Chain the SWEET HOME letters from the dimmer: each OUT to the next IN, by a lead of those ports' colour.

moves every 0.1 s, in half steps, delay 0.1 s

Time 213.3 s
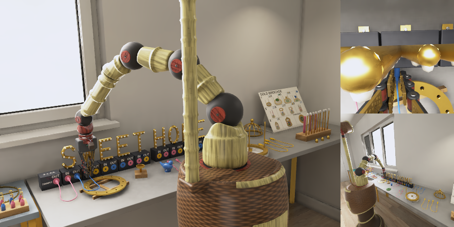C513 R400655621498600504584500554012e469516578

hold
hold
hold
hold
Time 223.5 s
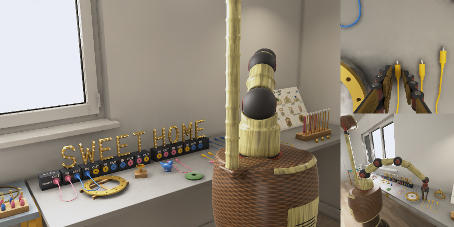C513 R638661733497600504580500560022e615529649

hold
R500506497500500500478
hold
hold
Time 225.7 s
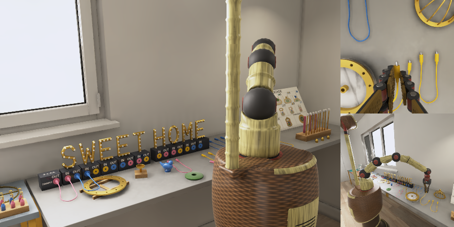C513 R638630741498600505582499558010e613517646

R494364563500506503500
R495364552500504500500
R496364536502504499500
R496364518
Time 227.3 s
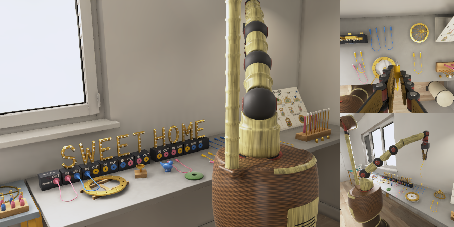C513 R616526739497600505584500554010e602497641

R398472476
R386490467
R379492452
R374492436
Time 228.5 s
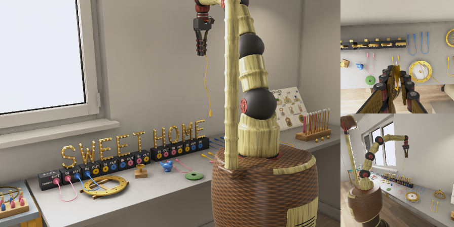C513 R543521708498600504584499554010e572466605

R374496433
R374498433
R376498432
R374498433
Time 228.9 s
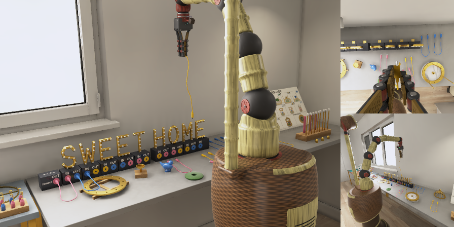C513 R517521694498600505584499554010e564464597

R374496433
R376496432
R377496434
R377498434
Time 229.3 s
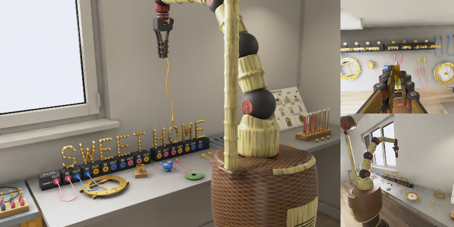C513 R491521680499600505584498554010e555464594

R378498435
R382504437
R388514441498500504500
R398536445
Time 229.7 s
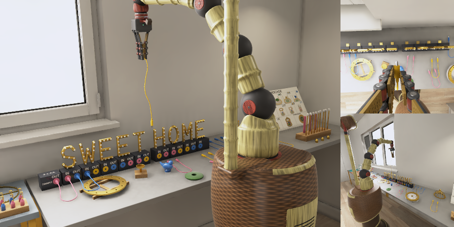C513 R466521667499600505584498554010e544468592

R408556450
R419584454
R428606460
R440622466
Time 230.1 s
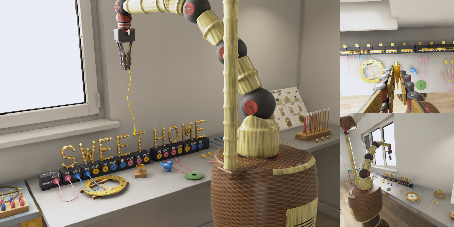C513 R446535657498600504584499554010e533473592

R451626473
R463630478
R472630484
R483630488
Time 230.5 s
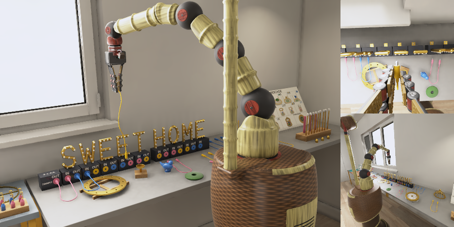C513 R436562652498600504584499554010e525479591

R494626492
R519620488
R544610481
R566596471
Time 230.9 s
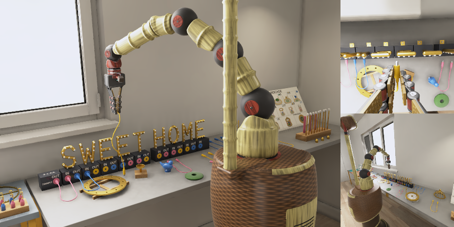C513 R435588649498600504584500554010e521484593

R576586464
R568588454
R547592450
R502592448
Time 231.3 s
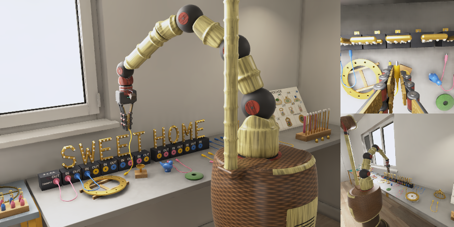C513 R449607641497600505584500554010e525482590

R458586446
R428580447
R418574447
R417566448
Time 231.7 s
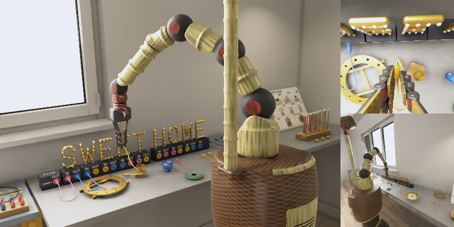C513 R439625631498600504584499554010e516490589

R418564450
R417568453
R423566456
R449542471
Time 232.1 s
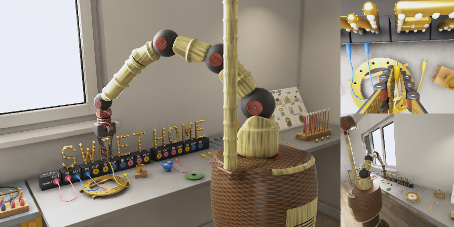C513 R422640621499600505584499554010e502505587

R481512489
Re485504507
hold
hold
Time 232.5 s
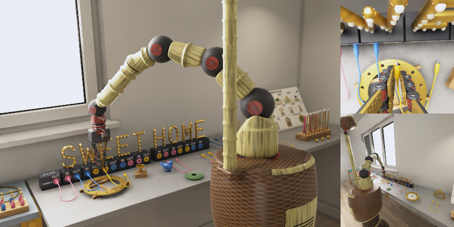C513 R417644619497600505584500554010e497510585

hold
hold
hold
R506492501
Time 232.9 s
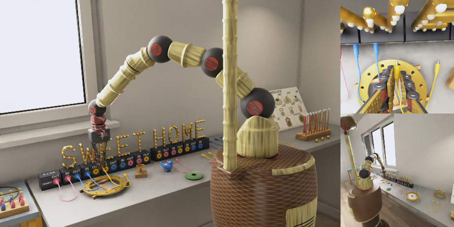C513 R417644619498600504584500554010e497510586

hold
R506494501
hold
R503496500
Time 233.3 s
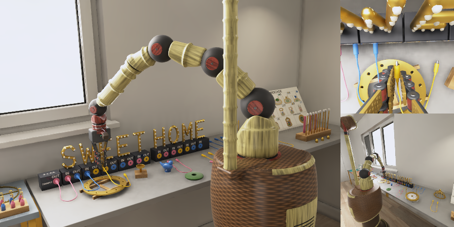C513 R418643619497600504584500554010e497510586

hold
R497508502
R485536510
R477558516
R477552523
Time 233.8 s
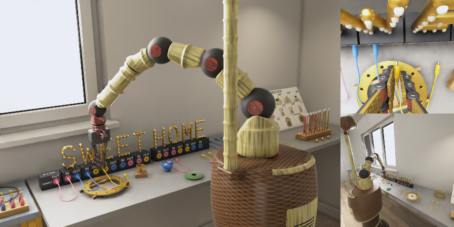C513 R416646620498600504584500554010e495513587

R484528522
R496506511
hold
R504494499
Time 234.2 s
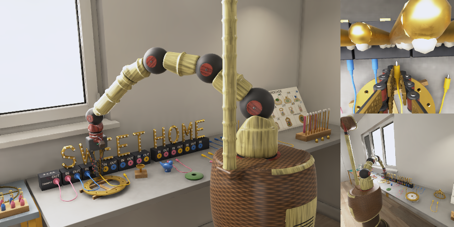C513 R412655624498600504584500554010e492522589

hold
hold
hold
R502498499
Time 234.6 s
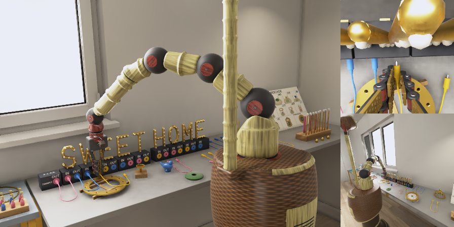C513 R412655624497600504584500554010e492522589

hold
hold
hold
R499496506497498500500
R495498509
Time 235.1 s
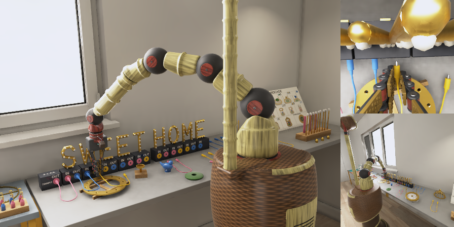C513 R412655624497600504584500554010e492522589

R494498512
R496498511
R496490508
R499488506
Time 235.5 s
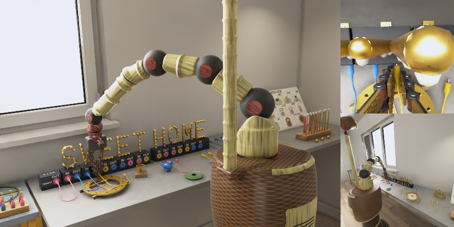C513 R410655626498600503584500555010e491524591

R499488506
R496488508
R493488511
R491486515
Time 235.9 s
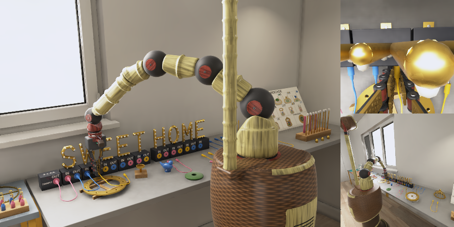C513 R410655626499600502584500555010e491525591

R489486519
R488484520
hold
R489486516
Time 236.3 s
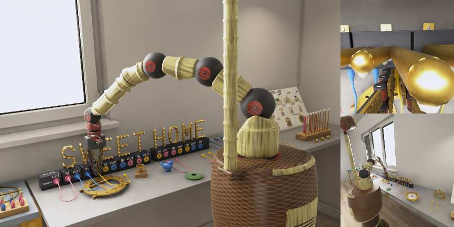C513 R410655627500600501584500555011e490527592

R493488511
R498492507
R501492502
R503494500
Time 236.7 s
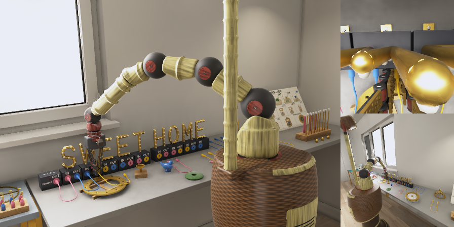C513 R410655627499600501584500555010e490527592

R504492499
hold
hold
R504494499500500500500
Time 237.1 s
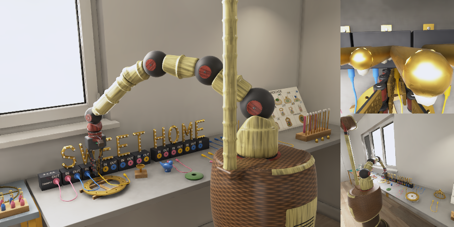C513 R410655627498600503584500555010e491525592

hold
hold
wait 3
R503496498
hold
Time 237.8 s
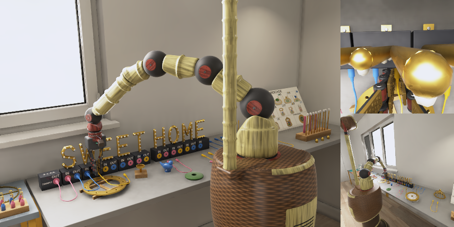C513 R410655627498600503584500555010e491525592

hold
R504496499
hold
hold
hold
R503496498500500500510
R503496498500500500506
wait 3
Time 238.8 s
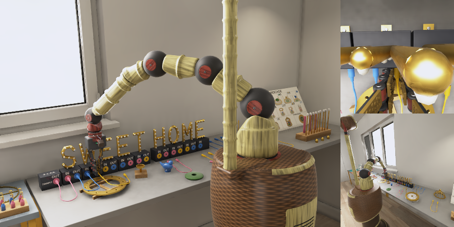C513 R410655627498600503584500555013e491525591

hold
R504494499
R507494492501500502500
R510494487
R512496483503500500500
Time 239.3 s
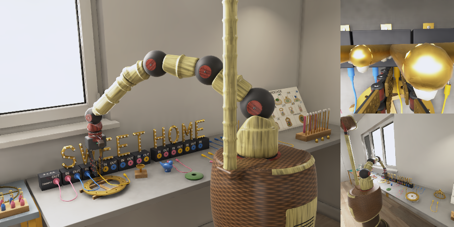C513 R410655626498600503584500555017e491524591

R510498487
hold
hold
R503496500500500500483
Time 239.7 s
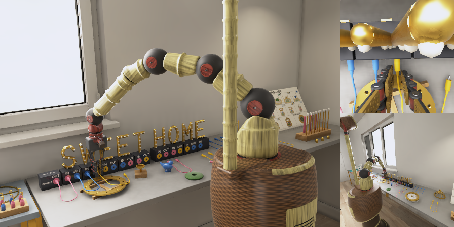C513 R412655624498600504584500555017e491523589

hold
hold
hold
hold
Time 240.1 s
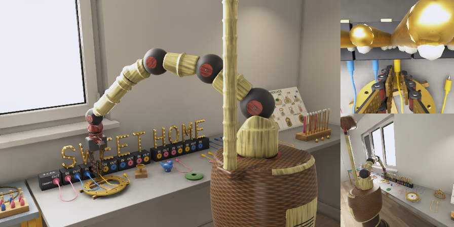C513 R412655624498600504584500555012e491523589

hold
hold
hold
R504496499
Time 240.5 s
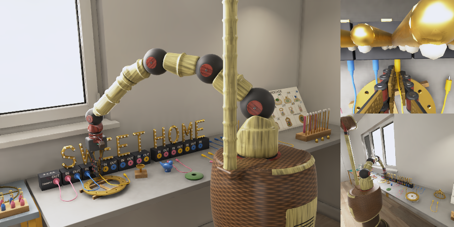C513 R411655624498600504584500555008e491523589

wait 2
R501494504
R496492508
R493490513
R491488517
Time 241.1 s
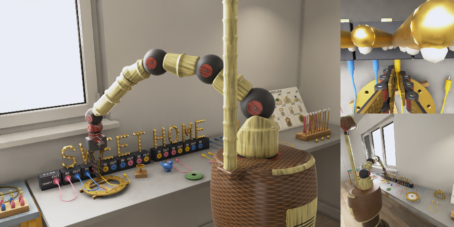C513 R411655624498600503583499555008e491523590

R487488523
R484486525504502505500
R482486529
R482484529
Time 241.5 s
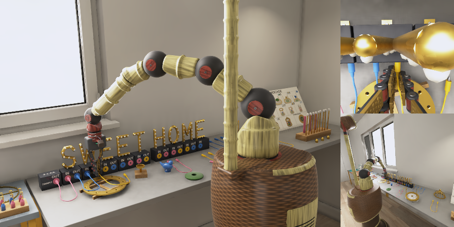C513 R411655625499600502584499555008e490525591

hold
R482484526
R489488516
R498492507
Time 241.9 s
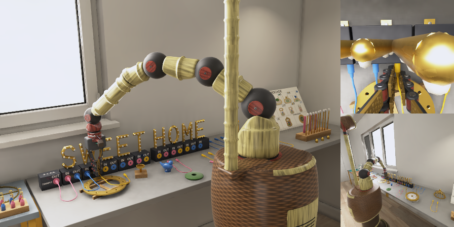C513 R411655625500600501584499555008e490527592

R503492500
R506494495505500503514
R506494495
hold
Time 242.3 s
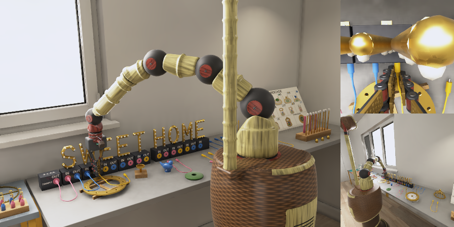C513 R411655625498600503583500555008e491524591

R508494497501502502500
hold
hold
hold
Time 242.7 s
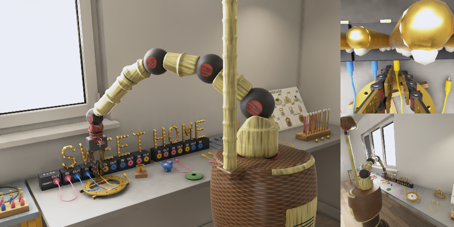C513 R412655624497600504584500555022e492523590

hold
hold
hold
hold
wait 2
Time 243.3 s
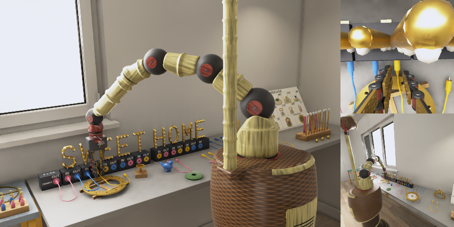C513 R411655624497600504584500555022e492523590

R502494499
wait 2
R504496499
hold
R509488498
R515472496
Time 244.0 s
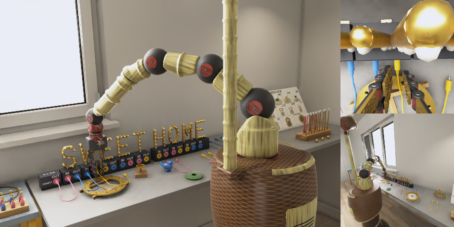C513 R411655624497600504584500555022e492523590

R536466497500502500500
R566472507500504500500
R592486514500506500500
R603492521500506500500
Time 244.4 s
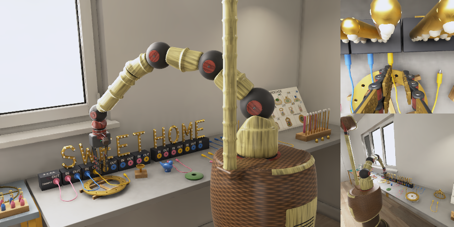C513 R418651624497600504585500553022e496515589

R603498521499508498500
R597502520499508498500
R577512514
R546522507502504499500
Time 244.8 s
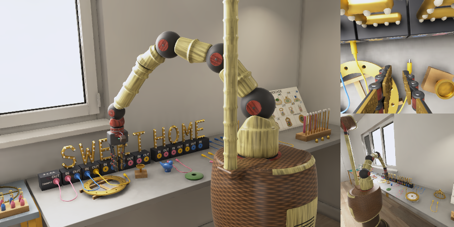C513 R439651629497600504587501549022e505506593

R521524504
hold
hold
hold
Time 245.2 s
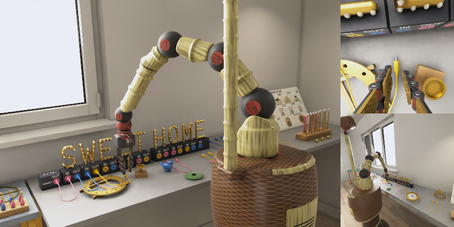C513 R445655630498600505588500547022e506506594

hold
R502510499
R498524501
R500532500
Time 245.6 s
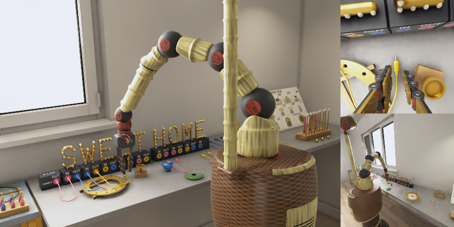C513 R444655630498600505588500547022e506507594

R500526500
R502514499
hold
hold
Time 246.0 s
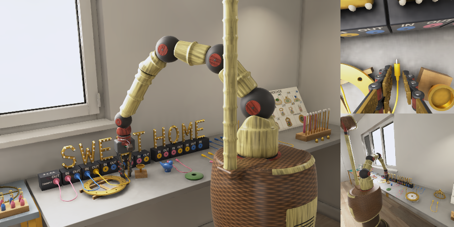C513 R444661630498600505588500547022e504511595

R504498499500500500478
hold
hold
hold
hold
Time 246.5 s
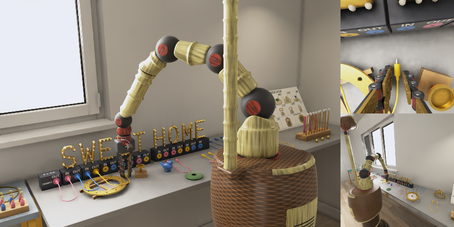C513 R444661630498600505588500547022e504511595

hold
hold
hold
hold
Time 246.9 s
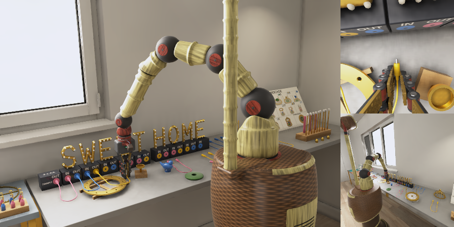C513 R444662630498600505588500547011e504511595

hold
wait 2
R500474500
R492454499
R464438496498498501500
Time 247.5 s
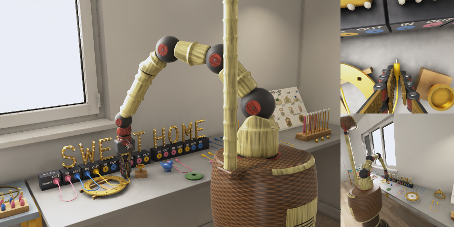C513 R444661630498600505588500547011e504510595

R435442492500494500500
R417466494500492500500
R415494495500490500500
R440520501498492501500
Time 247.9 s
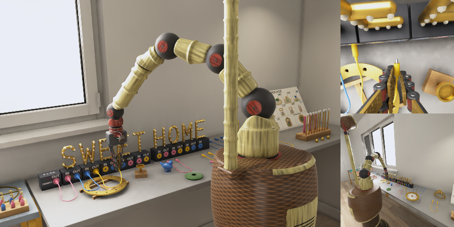C513 R432650629498600505586500550011e502509592

R467524506498494501500
R491516507
R500502503
R504496499501500502500
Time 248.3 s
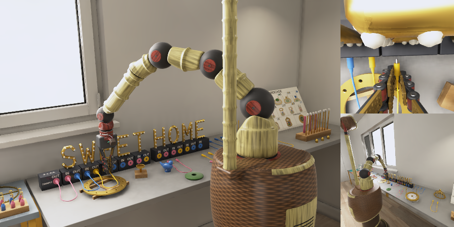C513 R423655630498600503584500554011e497517593

hold
hold
R498500504
R496500508503500500500
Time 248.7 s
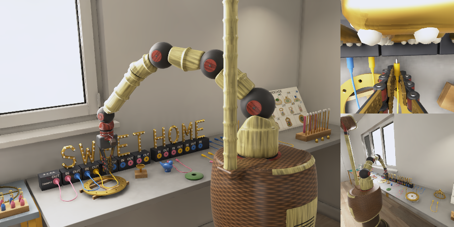C513 R423655630497600504584500554011e497517593

R496498511
R496494511
R495492509
R496492511
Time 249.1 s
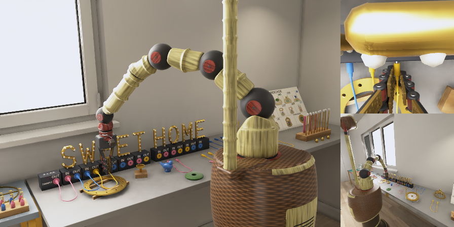C513 R422655632498600505584500554011e496518594

R493490513
R491490515
R488488517
R488488520
